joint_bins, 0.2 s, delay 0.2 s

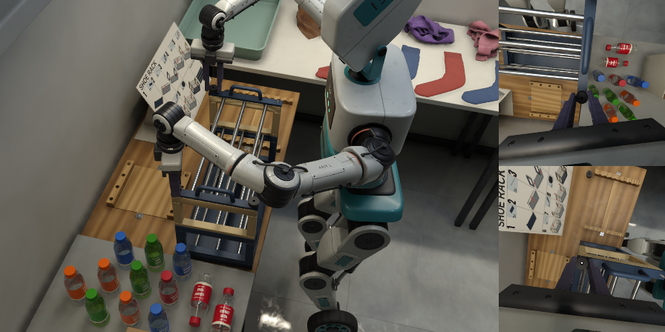R joints 126 27 -120 85 -57 83 144, 498 -155 1064, 0 0 -100, -99 11 0, 29. L joints 107 36 -95 67 -79 100 -143, 562 271 1063, 0 0 -100, -9 100 0, 29. Torso joints 365. Base. Camera 373 1164 2174, 0 -66 -75, -100 -4 4

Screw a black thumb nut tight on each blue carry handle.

128 128 128 128 128 128 128 77 128 129 128 129 128 128 128 87 128 128 128 128
